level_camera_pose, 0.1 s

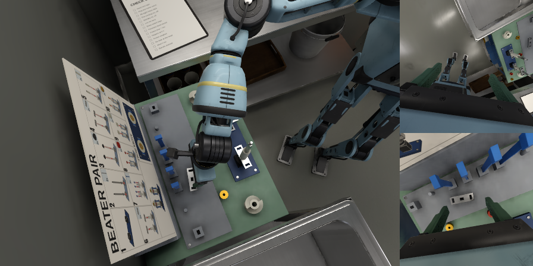R -29 756 155, -25 97 -4, -19 0 98, 85. L 483 373 104, 0 100 0, -94 0 34, 110. Base. Camera 1629, -1 94 34, 100 1 0
R493689289475597496481500598085 L621593276500600500406500534110 B500500500

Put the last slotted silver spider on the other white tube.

R492698285475597495482500598085
